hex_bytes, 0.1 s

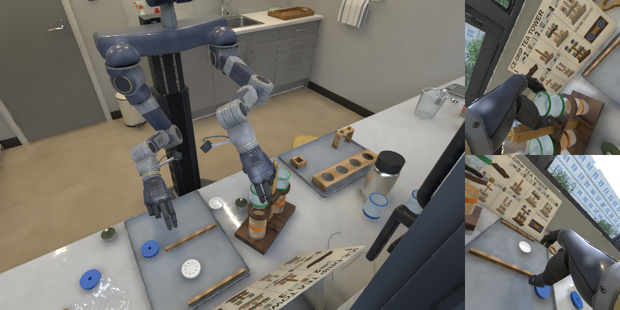R -211 680 500, 18 91 -38, 38 -42 -82, 78, tips 15 0 125, 24 93 125, 7 93 125, -9 40 66, -21 39 59. L 74 564 509, 24 97 10, -38 0 93, 52, tips 15 -11 124, 24 -78 126, 7 -78 125, -10 -42 56, -22 -42 51. Base. Camera 800, -1 64 77, 100 1 0

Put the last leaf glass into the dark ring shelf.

80080080080080080030B8008008008008008008008008008008008008008008008107FE84380081C8009C9800800800800800800800800800800800800800800800800800800
